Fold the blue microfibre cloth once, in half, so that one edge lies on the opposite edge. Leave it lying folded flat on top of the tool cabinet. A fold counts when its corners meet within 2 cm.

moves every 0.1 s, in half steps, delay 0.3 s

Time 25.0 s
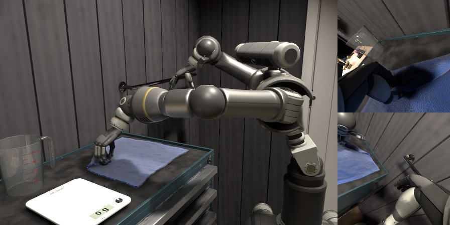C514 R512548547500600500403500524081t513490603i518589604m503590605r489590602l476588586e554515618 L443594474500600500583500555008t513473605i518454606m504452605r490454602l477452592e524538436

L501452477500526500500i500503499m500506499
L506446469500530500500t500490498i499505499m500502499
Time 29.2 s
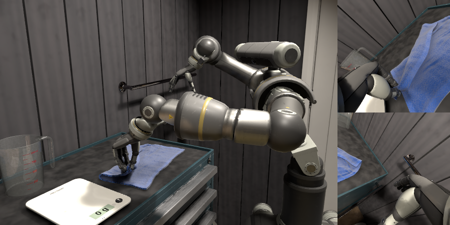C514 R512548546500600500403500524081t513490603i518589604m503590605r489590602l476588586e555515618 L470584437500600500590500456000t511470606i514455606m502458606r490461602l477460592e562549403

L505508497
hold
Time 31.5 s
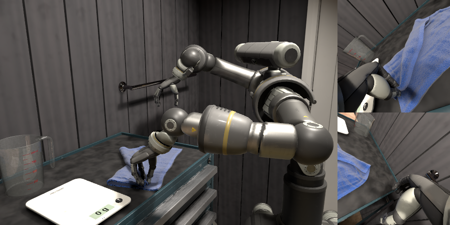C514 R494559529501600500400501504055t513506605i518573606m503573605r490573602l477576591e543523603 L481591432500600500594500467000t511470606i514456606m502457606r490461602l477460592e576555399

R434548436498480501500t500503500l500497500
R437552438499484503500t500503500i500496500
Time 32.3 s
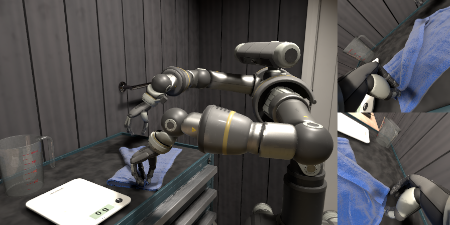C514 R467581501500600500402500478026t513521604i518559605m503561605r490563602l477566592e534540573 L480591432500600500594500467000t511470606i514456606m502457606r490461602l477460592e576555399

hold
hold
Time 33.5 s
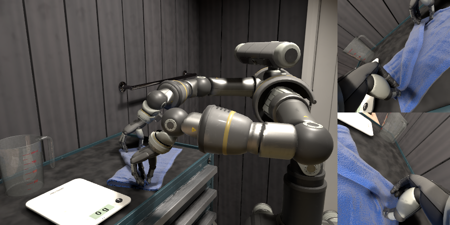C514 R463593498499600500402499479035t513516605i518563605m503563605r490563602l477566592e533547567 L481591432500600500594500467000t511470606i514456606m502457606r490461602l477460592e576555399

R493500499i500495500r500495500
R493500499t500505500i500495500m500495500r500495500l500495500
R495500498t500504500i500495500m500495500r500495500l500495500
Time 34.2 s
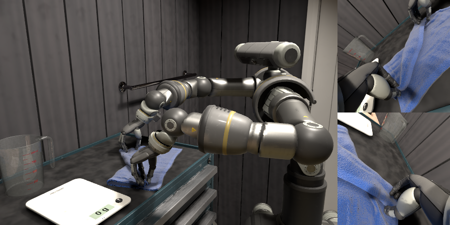C514 R462593497500600500402500479023t513521605i518556605m503557605r490557602l477560592e534547565 L480591432500600500594500467000t511470606i514456606m502457606r490461602l477460592e576555399

R495500498t500505500i500494500m500495500r500495500l500495500
R495502498t500505500i500494500m500495500r500494500l500494500
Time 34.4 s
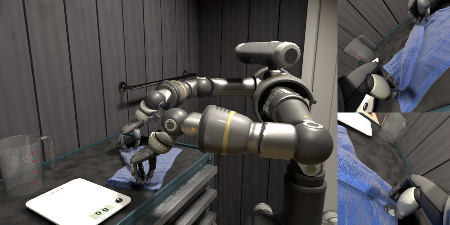C514 R461593497500600500402500479017t513524605i518553605m503554605r490554602l477557592e534547565 L481591432500600500594500467000t511470606i514456606m502457606r490461602l477460592e576555399

R493502499t500506500i500493500m500495500r500494500l500494500
R495500498t500507500i500492499m500495500r500494500l500494500
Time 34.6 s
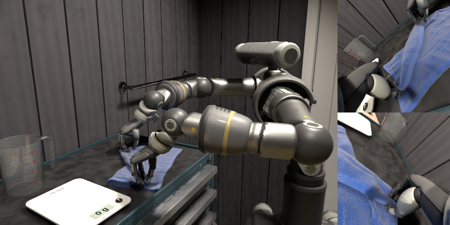C514 R460593497500600500402500479012t513526605i518550606m503551605r490551602l477554592e534548564 L481591432500600500594500467000t511470606i514456606m502457606r490461602l477460592e576555399

R497498499t500504499i500491498m500495500r500494500l500494500
R500486500500502500500i500494498m500494499r500494500l501494500
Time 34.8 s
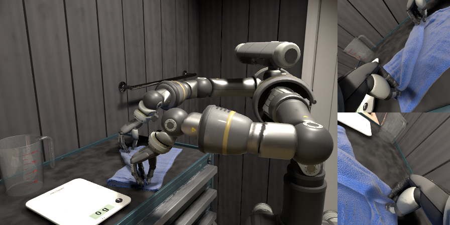C514 R460593497500600500402500479009t513527605i518548606m503548605r490548602l476551592e534548563 L481591432500600500594500467000t511470606i514456606m502457606r490461602l477460592e576555399

R504470500500506500500i499498499m500493499l501495500
R512454501500510500500t500510498i499497499m500498499
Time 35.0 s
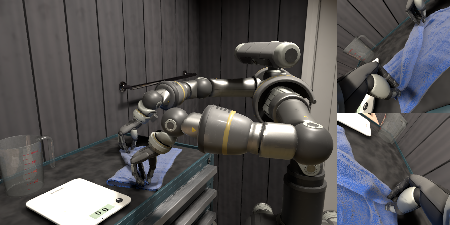C514 R459593497500600500402500479007t513526606i518546607m503546606r490544603l476547592e534548562 L481591432500600500594500467000t511470606i514456606m502457606r490461602l477460592e576555399

R519444501500512500500t501516496i499493498m500498498
R524444503500512500500t501521493i499490496m501496496
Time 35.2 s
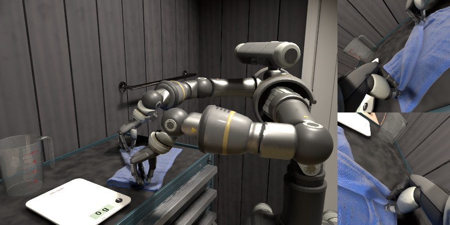C514 R459592497500600500402500479005t513526606i518543606m503544606r489541603l476543592e534547562 L480592432500600500594500467000t511470606i514456606m502457606r490461602l477460592e576555399

R525452505500510500500t502521493i499489496
R515472503500506500500
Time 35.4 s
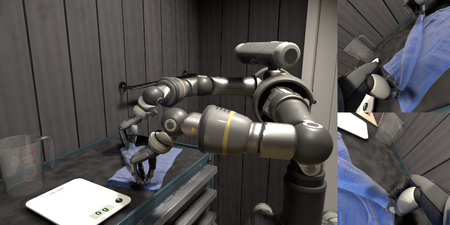C514 R460588497500600500401500483005t513526606i518543606m503543607r489538603l477541592e534544562 L480591432500600500594500467000t511470606i514456606m502457606r490461602l477460592e576555399

R505490502t501520493
hold
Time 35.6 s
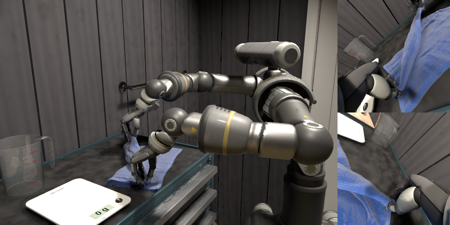C514 R463581497499600500401499487003t513528606i518543606m503544606r489538603l477540592e534540564 L481591432500600500594500467000t511470606i514456606m502457606r490461602l477460592e576555399

Rt501521493
R500500500
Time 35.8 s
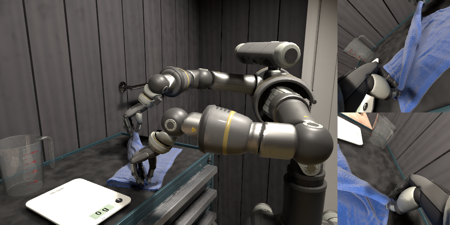C514 R465578497499600500401499490002t514529606i519543606m504544606r490538603l477540592e535538565 L481591432500600500594500467000t511470606i514456606m502457606r490461602l477460592e576555399

R502496499500502500500i497489496 L500498500
R510482501500506500500m500493497 L498490501
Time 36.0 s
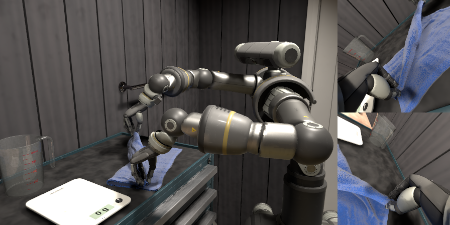C514 R465578497499600500401499490002t514529606i519543606m504544606r490538603l477540592e535538565 L480592432500600500594500467000t511470606i514456606m502457606r490461602l477460592e576555399

R523464506500510500500 L495478503500498500500
R539452509500514500500 L493472504500496500500
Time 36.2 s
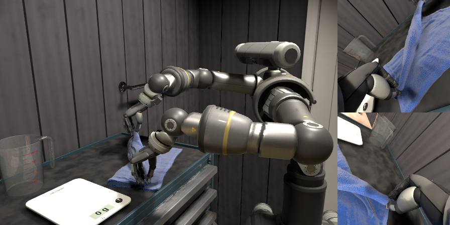C514 R465578497499600500400499490002t514529606i519543606m504544606r490538603l477540592e535538565 L481591432500600500594500467000t511470606i514456606m502457606r490461602l477460592e576555399

R550454509499518498500 L493472504500494500500
R560472511501522497500 L492474502
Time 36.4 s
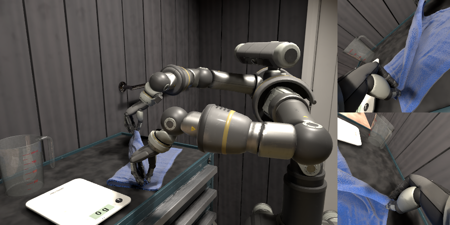C514 R466575498499600500400499493002t512530606i517544606m503545606r490538603l477540592e535537565 L480590433500600500594500467000t511470606i514456606m502457606r490461602l477460592e575555399

R567492511502524499500 L494476501500496500500
R568514509500524500500 L494474501500496500500
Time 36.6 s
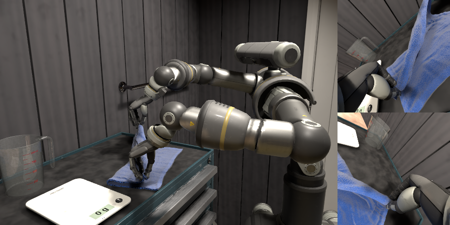C514 R471570499499600500400499499001t512530606i516544606m503544606r489538603l477540592e535533567 L479587433500600500595500469000t511470606i514456606m502457606r490461602l477460592e574554399

R565528506500520500500 L494472501500496500500
R556538504500516500500 L494474501500496500500
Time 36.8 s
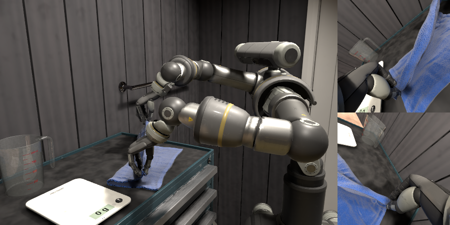C514 R478568500500600500400500507001t511530606i516544606m503544606r489538603l477540592e536529570 L479584433500600500595500470000t511470606i514456606m502457606r490461602l477460592e573554399

R545538503500514500500 L494478501500496500500
R526524502 L496486500
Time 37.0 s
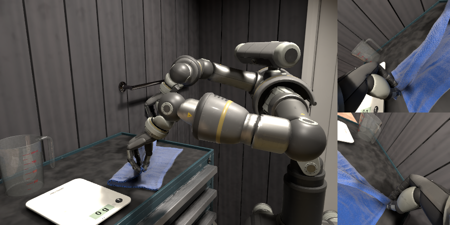C514 R485569501499600500401499516001t511530605i516544606m503544606r489538603l477540592e536528572 L478581433500600500596500472000t511470606i514456606m502457606r490461602l477460592e572553400

R509508500501504497500
hold
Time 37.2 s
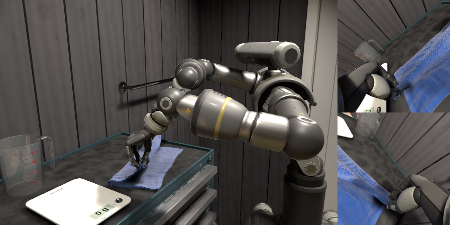C514 R491574501499600500402499521001t511530605i516544606m503544606r489538603l477540592e536528573 L477578434500600500596500473000t511470606i515456606m502457606r490461602l477460592e571552400

R500500500
hold
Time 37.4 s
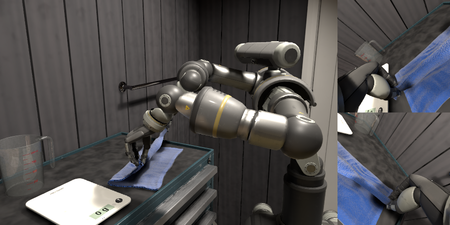C514 R493576501499600500403499524001t511530605i516544606m503544606r489538603l477540592e536529574 L477577434500600500597500474000t511470606i515456606m502457606r490461602l477460592e570552400

R501502502 L502502499
R511514499 L509514495
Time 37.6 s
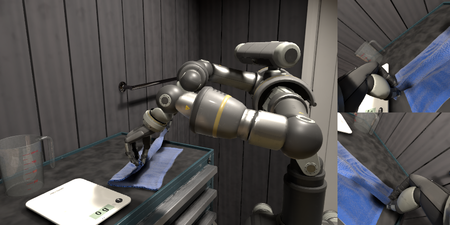C514 R493576501500600500403500524001t511530605i516544606m503544606r489538603l477540592e536529573 L477577434500600500597500474000t511470606i515456606m502457606r490461602l477460592e570552400

R520530496 L515528494
R525538496500502500500 L518536495
R526542497 L518538495500498500500
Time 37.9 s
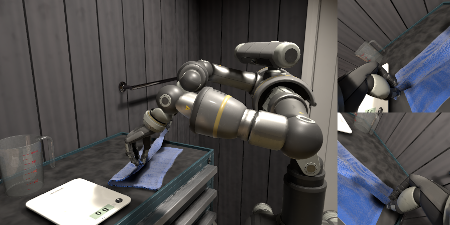C514 R494576501500600500403500524001t511530605i516544606m503544606r489538603l477540592e536529573 L477578434500600500597500474000t511470606i515456606m502457606r490461602l477460592e570552400

R521542498e492536502 L515538494
R517542498e490548503 L512536496e519502497
